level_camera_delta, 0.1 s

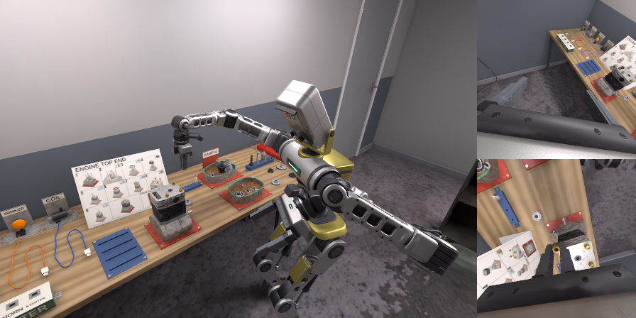R -234 596 1030, 0 100 0, 55 0 -83, 13. L 70 471 487, -82 57 -8, -9 0 100, 110. Base. Camera 893, 2 47 88, 100 -4 0

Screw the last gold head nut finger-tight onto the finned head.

R498501499500500500487 L498501499500500500500 B528501529
